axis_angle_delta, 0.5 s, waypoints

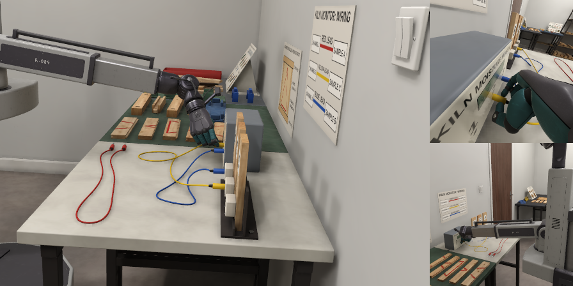R 813 60 41, 48 8 -88, 17 -99 1, 0, tips 17 33 105, 19 61 104, 7 33 70, -8 29 65, -17 31 57. Base. Camera 1018 -1349 467, -15 95 -28, 98 17 6

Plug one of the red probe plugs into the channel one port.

position: 0.0 0.0 0.0; gripper: 0.7; thumb: 0.0 -0.4 0.0; index: -0.2 0.6 0.2; middle: -0.1 0.2 1.3; ring: -0.1 0.2 1.2; little: 0.0 0.0 1.2
base: 0.0 0.0 0.0
